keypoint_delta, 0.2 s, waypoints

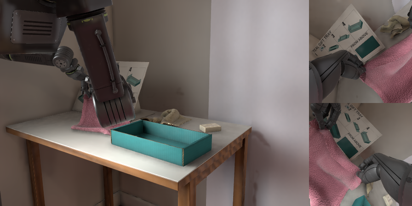R -138 218 1087, 8 96 26, 30 -27 91, 0, tips 14 40 101, 18 52 106, 3 52 106, -11 44 102, -23 46 92. L -289 208 1183, 4 100 7, -49 8 -87, 0, tips 19 -41 101, 19 -52 106, 7 -46 105, -10 -42 103, -23 -44 92. Base. Camera 1082, 0 20 98, 100 1 0

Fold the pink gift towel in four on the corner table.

R509515524495502481497506481t505532475i499472487m501485492r500500500l500500500 L508523518500500499500500498t501467474i496530485m497512493r500499500l500500500 B500500500
